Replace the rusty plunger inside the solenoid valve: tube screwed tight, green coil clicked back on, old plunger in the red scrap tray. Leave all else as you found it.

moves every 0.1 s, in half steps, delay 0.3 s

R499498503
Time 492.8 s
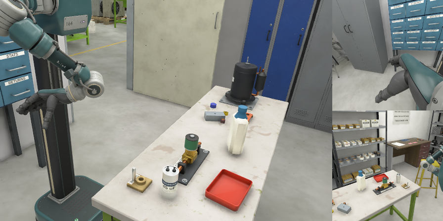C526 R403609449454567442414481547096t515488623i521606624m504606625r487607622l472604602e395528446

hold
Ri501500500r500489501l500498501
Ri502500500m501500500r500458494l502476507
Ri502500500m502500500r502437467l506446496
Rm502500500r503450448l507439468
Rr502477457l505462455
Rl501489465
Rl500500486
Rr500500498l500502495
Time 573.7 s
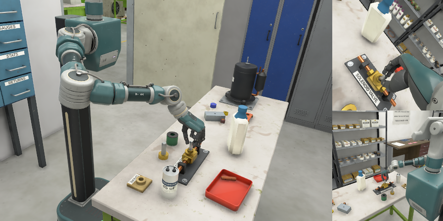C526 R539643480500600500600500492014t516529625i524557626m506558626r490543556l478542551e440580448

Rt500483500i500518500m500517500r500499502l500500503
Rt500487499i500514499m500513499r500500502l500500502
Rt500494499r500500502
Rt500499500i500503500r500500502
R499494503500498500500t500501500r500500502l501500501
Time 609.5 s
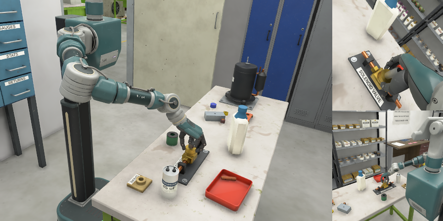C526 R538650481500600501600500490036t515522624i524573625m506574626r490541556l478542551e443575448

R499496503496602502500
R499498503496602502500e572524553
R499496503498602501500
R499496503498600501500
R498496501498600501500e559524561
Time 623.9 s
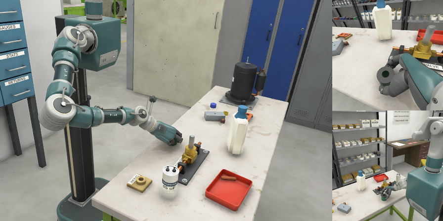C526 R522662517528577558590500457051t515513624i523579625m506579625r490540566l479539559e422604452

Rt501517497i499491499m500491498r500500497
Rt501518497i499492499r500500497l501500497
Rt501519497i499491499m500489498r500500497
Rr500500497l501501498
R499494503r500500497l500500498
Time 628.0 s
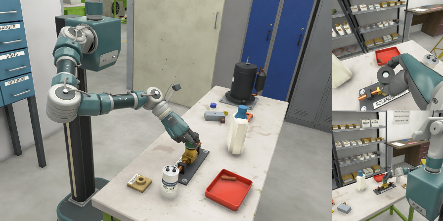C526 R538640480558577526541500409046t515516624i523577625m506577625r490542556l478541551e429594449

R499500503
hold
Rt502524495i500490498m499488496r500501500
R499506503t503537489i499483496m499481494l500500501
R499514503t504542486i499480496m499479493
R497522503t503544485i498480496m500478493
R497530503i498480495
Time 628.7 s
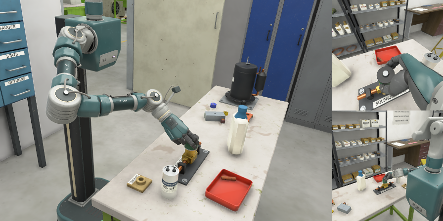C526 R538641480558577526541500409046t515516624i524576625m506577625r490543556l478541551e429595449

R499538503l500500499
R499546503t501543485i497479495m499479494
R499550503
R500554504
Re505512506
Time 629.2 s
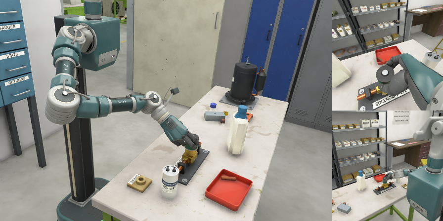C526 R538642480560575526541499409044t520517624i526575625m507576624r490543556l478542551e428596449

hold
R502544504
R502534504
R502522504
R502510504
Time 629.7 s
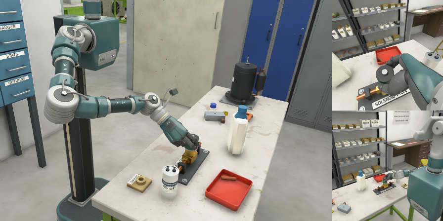C526 R538642480561575526542498409044t521517624i526575625m507576624r490543556l478541551e428596449

R500502504
R500494504
R500492504
R500492504
R500492504t504543484m500479493
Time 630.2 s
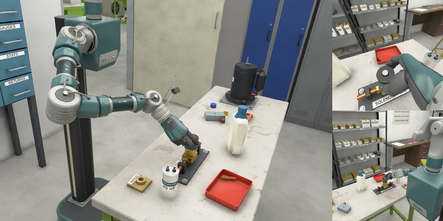C526 R538641480558577526541500409044t518517625i525575625m506576625r490543556l478541551e429595449

hold
R499492503
hold
R499494503t503534490i498484496m500484495
Rt501512498i499495499m500494499
R499496503t500499500i500501500m500501500
Rt500499500m500501500
R499498503t501499500i501502500m500502500
R497502503t501499500i500502500m500502500
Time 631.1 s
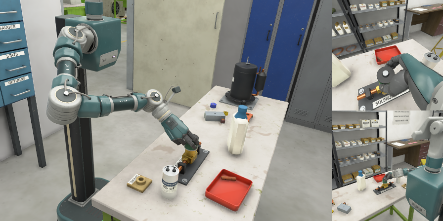C526 R538641480558577526541500409046t516515625i524576625m505577625r490543556l478541551e429595449

Rt501495499i500505500m500505500r500499501l500499501
R498506501t500491499i500510500m501510500r500500503
R498504501t499488500i500515500m501515500r500498506l500499504
R496496502t499489500i499514500m501514500r500499504l501499503
R492484501i499507500m500507500r500497504l501499506e494486492
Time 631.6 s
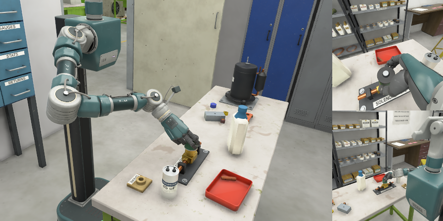C526 R538641480558577526541500409059t517509624i524583625m506584625r490542557l477541551e429595449

R486466498m500501500r500498503e488476488
R480448494r500499503l501500504e481470487
R472436491e473462484
R466428489r500501502
R463426486
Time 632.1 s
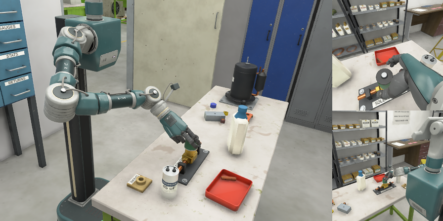C526 R536636479558577526541500409082t516498624i524595625m506596625r490539564l478539558e427593448

R463428486
R468440488
R474454492
R482468495
R490480498
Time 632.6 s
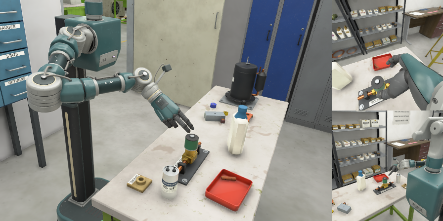C526 R527617475558577526541500409082t516498624i524595625m506595625r490540566l479540559e418583444

hold
hold
hold
hold
hold
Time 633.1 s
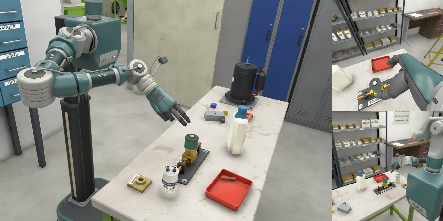C526 R524611474558577527541500409082t516498624i524595625m506595625r490540566l479540559e413579443

hold
hold
hold
hold
hold
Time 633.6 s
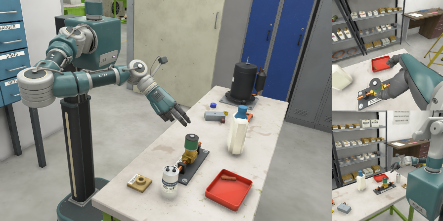C526 R524611474558577527541500409082t516498624i524595625m506595625r490540566l479540559e413579443

hold
hold
hold
hold
hold
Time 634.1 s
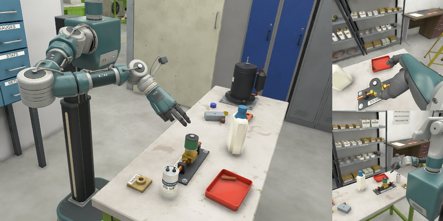C526 R524611474558577527541500409082t516498624i524595625m506595625r490540566l479540559e413579443

done
